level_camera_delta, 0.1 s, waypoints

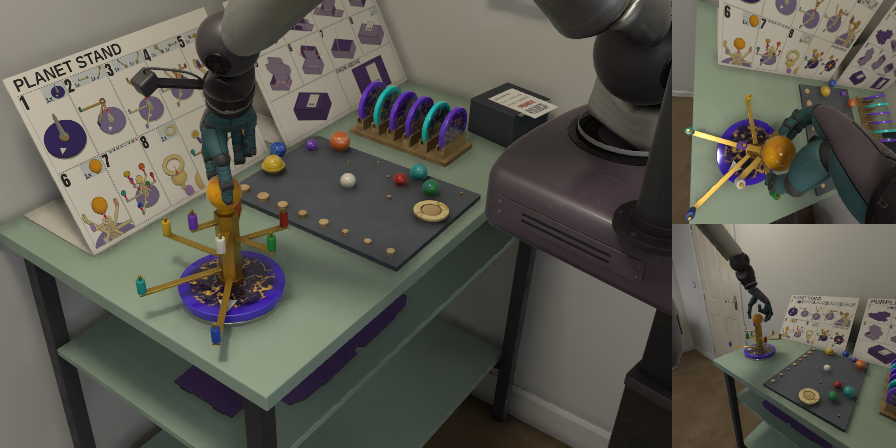R -154 579 948, 7 97 -24, -26 25 93, 58, tips 15 10 124, 24 83 125, 6 83 125, -10 40 66, -21 39 59. Base. Camera 764, 0 56 83, 100 0 0

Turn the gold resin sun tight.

R500499500500424501501t500500500i500500500m500500500r500500500l500500500 B500501500
